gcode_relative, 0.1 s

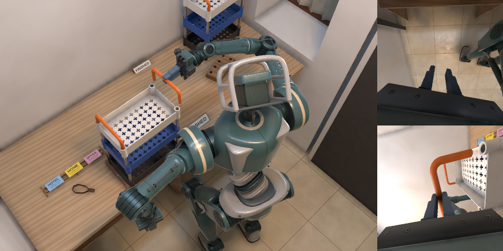R 324 190 1158, -27 96 -4, 2 -4 -100, 13. L 0 443 640, 0 0 -100, 0 -100 0, 27. Base. Camera -572 570 2317, 48 -26 -84, -46 -89 1

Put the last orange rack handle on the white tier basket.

T1 G91 G1 X-0.6 Y2.4 Z-2.3 A0.0 B0.0 C0.0 S0.0
